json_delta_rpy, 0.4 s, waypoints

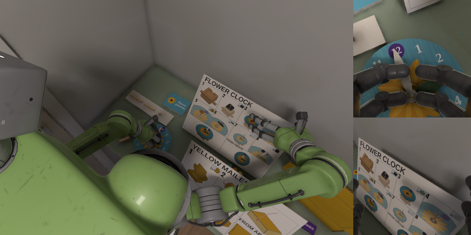R 459 -418 361, 74 35 -57, 43 -90 0, 126, tips 18 -74 147, 18 74 147, -18 74 147, -18 -74 147. L 368 -11 89, 36 -27 -89, -63 -78 -2, 5, tips 18 10 131, 18 -10 131, -18 -12 131, -18 12 131. Base. Camera 39 -274 991, 43 21 -88, 40 -92 -2

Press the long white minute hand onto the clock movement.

{"right": {"position": {"x": -0.2, "y": 0.1, "z": 0.2}, "index": {"index_x": 0.0, "index_y": -0.1, "index_z": 0.0}, "middle": {"middle_x": 0.0, "middle_y": -0.1, "middle_z": 0.0}}, "left": {"position": {"x": -0.5, "y": 0.1, "z": -7.7}, "rotation": {"roll": 0.1, "pitch": 0.1, "yaw": 0.0}, "thumb": {"thumb_x": 0.0, "thumb_y": -0.1, "thumb_z": 0.3}, "index": {"index_x": 0.0, "index_y": -0.2, "index_z": 0.1}, "middle": {"middle_x": 0.0, "middle_y": 15.0, "middle_z": -9.0}, "ring": {"ring_x": 0.0, "ring_y": -15.0, "ring_z": -9.0}}, "base": {"forward": 0.1, "left": 0.0, "turn_left": 0.0}}
